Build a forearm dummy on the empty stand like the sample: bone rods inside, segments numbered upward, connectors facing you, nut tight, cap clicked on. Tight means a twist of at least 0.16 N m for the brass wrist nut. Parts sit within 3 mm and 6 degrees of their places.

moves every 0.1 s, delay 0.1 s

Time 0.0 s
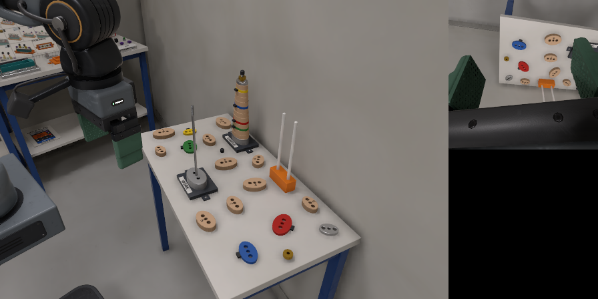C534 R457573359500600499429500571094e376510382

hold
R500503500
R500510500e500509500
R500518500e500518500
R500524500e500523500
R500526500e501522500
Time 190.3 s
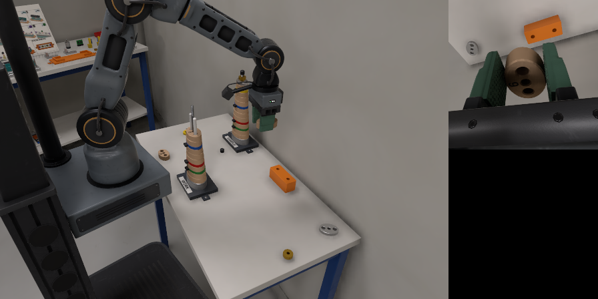C534 R527615452500600500473501596041e451530442

R480481507501519501500
R480480508500520500500
R479481508500520500500
R478481507500520501500
R478482507500519501500
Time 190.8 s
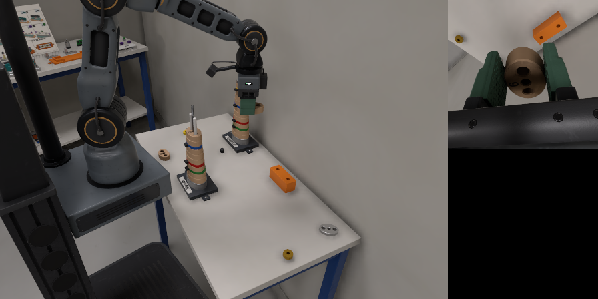C534 R517604456500600500509500600041e438526441

R478483508500519500500
R476484509500519500500
R475485508500520501500
R474486509500520501500
R472487509500520500500
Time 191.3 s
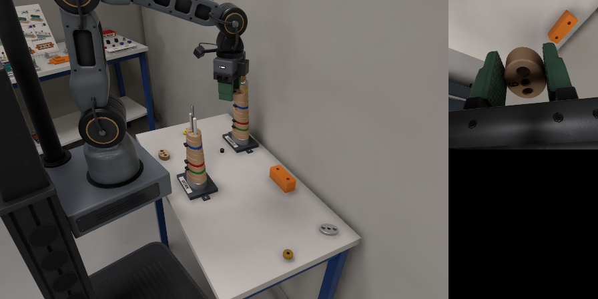C534 R504596460500600500544500590041e425525439

R471490510500519500500
R470494510501519501500
R469499511501520501500
R469506511500520500500
R469512511500520500500
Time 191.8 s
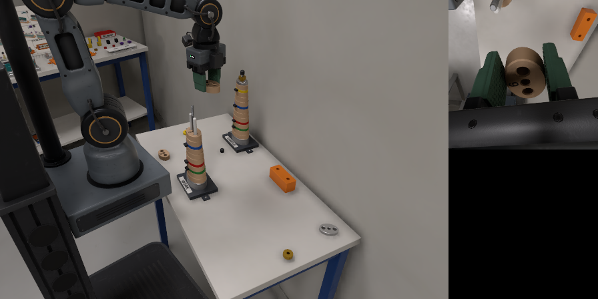C534 R488592465500600500573500569041e412526435

R474519509500519501500
R479524507500517501500
R488522505500512500500
R495517502501508500500
R498510501
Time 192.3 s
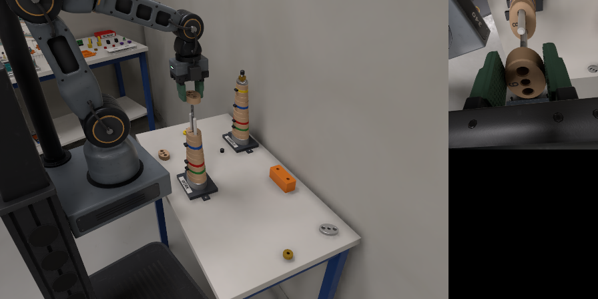C534 R477602469500600500589500545041e406527430

hold
R500500500
hold
R501500500500500500509
R500501500
R500503499500501500500
R500505499
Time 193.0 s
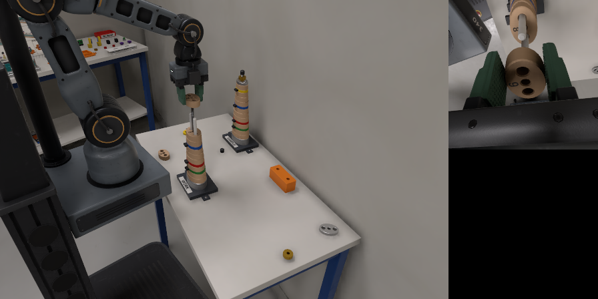C534 R477604469500600500590500544041e407527430

R500507500
R500509500
R500510500
R500511500
R500511500502500501500
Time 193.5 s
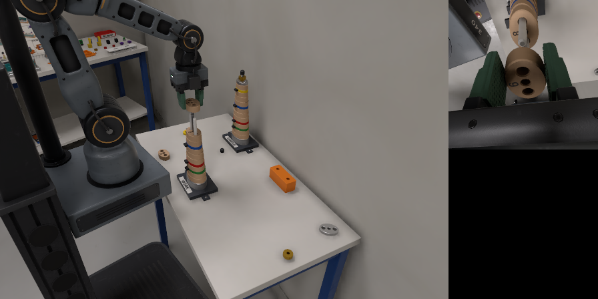C534 R477608469500600500590500543041e408527431

R500508501507500503500
R500506501511500505500
R499507501515500507500
R499508500517500508500
R499509500518500508500
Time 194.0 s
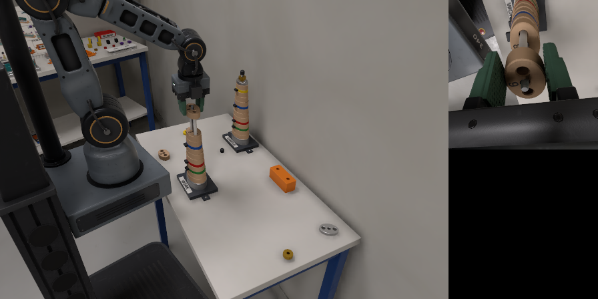C534 R477613469493599515590500543041e410526434

R500508501518500508500
R500508500517500508500
R500507500517500508500
R500504500517499508500
R500501499517499508500
